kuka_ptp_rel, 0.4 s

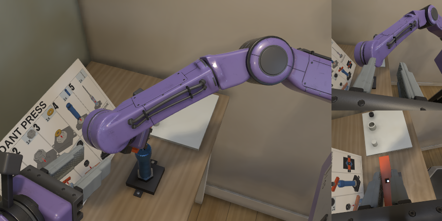R joints 114 -15 51 53 -23 -127 2, 556 -26 222, 7 -61 -79, -99 -12 0, 19. L joints 158 50 20 94 45 -86 112, 496 198 440, 0 -95 -31, -100 0 0, 42. Torso joints 769. Base. Camera 256 383 871, 32 -58 -74, -88 -48 -1

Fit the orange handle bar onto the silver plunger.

R: PTP_REL {A1 -1.65, A2 0.50, A3 1.40, A4 -0.28, A5 -1.49, A6 -0.87, A7 1.01}
R: GRIP(11.0)
L: PTP_REL {A1 -0.14, A2 -0.06, A3 0.05, A4 -0.08, A5 0.04, A6 -0.01, A7 -0.04}
